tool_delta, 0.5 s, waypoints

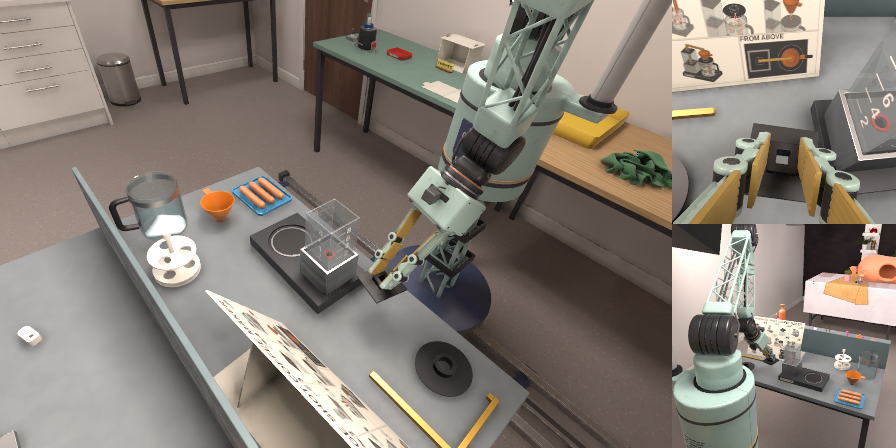R 156 626 533, -50 82 -27, -48 0 88, 33. Camera 767, 5 68 74, 100 -7 0

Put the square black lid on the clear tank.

R637546395515500479496
